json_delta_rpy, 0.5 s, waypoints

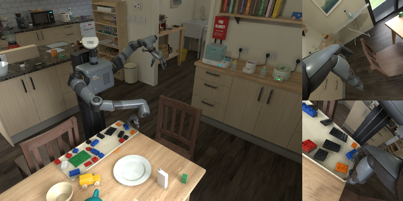R 505 -22 52, 0 0 -100, -100 -4 0, 15, tips 17 24 108, 26 67 109, 6 44 75, -13 40 67. L 432 378 432, 1 0 -100, -97 -26 -1, 96, tips 17 13 122, 29 -106 123, 6 -107 125, -18 -107 121. Base. Camera 1450 -943 1106, -54 66 -52, 77 64 0

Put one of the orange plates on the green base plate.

{"right": {"position": {"x": 0.9, "y": -10.9, "z": -28.2}, "rotation": {"roll": 0.0, "pitch": 0.0, "yaw": -2.3}, "grip": 0.06, "thumb": {"thumb_x": 0.1, "thumb_y": 6.8, "thumb_z": 0.1}, "index": {"index_x": -1.6, "index_y": -11.2, "index_z": 0.1}, "middle": {"middle_x": 0.0, "middle_y": 0.1, "middle_z": -0.6}, "ring": {"ring_x": -0.1, "ring_y": 0.0, "ring_z": 0.1}}, "left": {"position": {"x": 0.0, "y": 0.0, "z": -0.1}}}
